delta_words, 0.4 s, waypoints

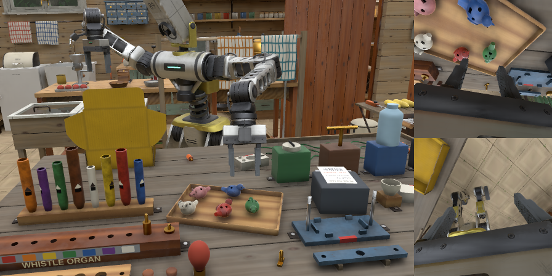R -452 153 1458, 0 100 0, -81 0 58, 110. L 90 362 842, -1 94 -35, 100 -1 -4, 54. Base. Camera 469, -1 30 95, 100 2 0

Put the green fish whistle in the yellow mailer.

R right 0 L right 21 down 20 near 25 tipnear 1 ccw 1 B500500500
